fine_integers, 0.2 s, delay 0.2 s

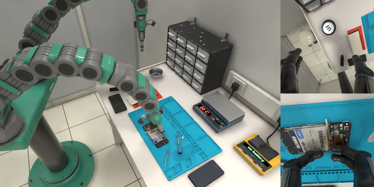R 781 -184 12, 19 8 -98, -39 92 0, 16, tips 0 -17 130, 12 15 130, -12 16 130. L 735 284 257, 0 0 -100, -5 -100 0, 126, tips 0 75 145, 12 -74 147, -12 -74 147. Camera 694 -786 819, 1 73 -68, 100 -5 -4
78126,-18387,1241,-5916,28805,570,1591,0,-1726,12974,1152,1541,13043,-1151,1609,13044,73516,28413,25697,-31405,816,10,12610,0,7515,14544,1151,-7410,14652,-1152,-7410,14652

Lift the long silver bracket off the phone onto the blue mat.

77350,-18878,1047,-5923,28803,565,1680,0,-1787,12940,1151,1742,13243,-1151,1627,13045,73519,28408,25697,-31405,816,10,12610,0,7516,14543,1151,-7410,14652,-1152,-7410,14652
